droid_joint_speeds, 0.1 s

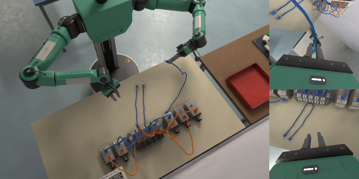R joints 100 50 -104 123 -108 67 57, 555 -173 187, 38 14 -92, 35 -94 0, 24. L joints 73 64 -63 105 -38 57 60, 564 191 352, 5 -94 -33, 51 -26 82, 13. Torso joints 651. Base. Camera 1056 -305 1389, -37 20 -91, 47 88 -1

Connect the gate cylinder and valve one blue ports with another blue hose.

[0.00, 0.00, 0.00, 0.01, -0.01, 0.00, 0.01, 0.78, -0.16, -0.34, 0.52, -0.34, 0.92, 0.59, -0.49, 1.00, 0.003, 0.000, 0.000, 0.00]
